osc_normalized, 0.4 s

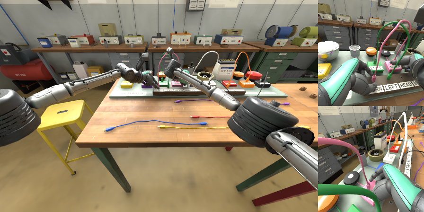R 807 -119 922, 67 18 -72, 26 -96 1, 13, tips 15 27 124, 15 67 125, 7 43 74, -10 40 68, -22 39 59. L 734 11 921, 10 -68 -73, -99 -14 -1, 13, tips 15 -27 124, 16 -66 125, 6 -44 72, -10 -41 64, -22 -40 58. Base. Head 0 27. Camera 190 0 1220, 77 0 -64, 0 -100 0

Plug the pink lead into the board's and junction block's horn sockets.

[-0.060, -0.015, 0.090, -0.007, 0.000, 0.006, 0.73, 0.000, 0.000, 0.000, 0.000, 0.000, 0.000, 0.000, 0.000, 0.000, 0.007, 0.000, -0.012, 0.000, 0.000, 0.000, -0.014, 0.062, 0.089, 0.000, 0.000, 0.000, 0.73, 0.000, 0.000, 0.000, 0.000, 0.000, 0.000, 0.003, 0.003, 0.006, 0.000, 0.000, 0.000, 0.004, -0.001, 0.007, 0.000, 0.000, 0.000, 0.000, 0.000]
